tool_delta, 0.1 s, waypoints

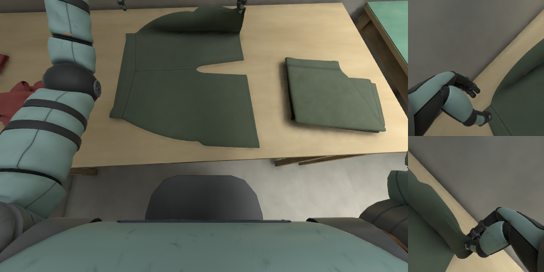R 122 299 559, -1 99 17, -4 -17 98, 1, tips 13 25 104, 18 38 104, 3 39 106. L -248 270 535, 0 100 0, 9 0 -100, 40, tips 13 -13 104, 18 -65 105, 4 -66 105. Base. Head 0 56. Camera 417, 0 95 31, 100 0 0

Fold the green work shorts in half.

R517503501500500497499t504536482i496479486m502487492 L500499501500500501501t500500500i500500500m500500501 B500500486 E505500
